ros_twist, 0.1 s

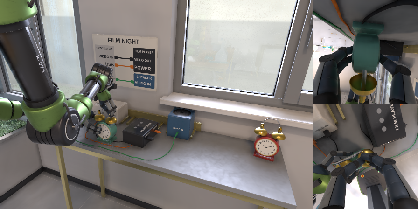R 549 11 153, 29 -12 -95, -16 -98 7, 0, tips 0 -9 144, 12 -3 141, -12 13 146. L 537 63 66, 16 -90 -41, 99 17 0, 44, tips 0 30 145, 12 -30 146, -12 -30 146. Base. Camera -94 -657 578, 78 49 -38, 54 -84 2

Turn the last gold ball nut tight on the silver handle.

right_twist: {linear: {x: 0.000, y: 0.000, z: 0.000}, angular: {x: 0.00, y: 0.00, z: 0.00}}
right_gripper: {position: 0.000}
right_thumb: {thumb_x: 0.000, thumb_y: -0.061, thumb_z: 0.020}
right_index: {index_x: 0.000, index_y: 0.030, index_z: 0.010}
right_middle: {middle_x: 0.000, middle_y: 0.071, middle_z: 0.021}
left_twist: {linear: {x: 0.000, y: 0.000, z: 0.000}, angular: {x: 0.00, y: 0.00, z: 0.00}}
left_gripper: {position: 0.029}
left_thumb: {thumb_x: 0.000, thumb_y: 0.000, thumb_z: 0.000}
left_index: {index_x: 0.000, index_y: 0.000, index_z: 0.000}
left_middle: {middle_x: 0.000, middle_y: 0.000, middle_z: 0.000}
cmd_vel: {linear: {x: 0.000, y: 0.000}, angular: {z: 0.00}}
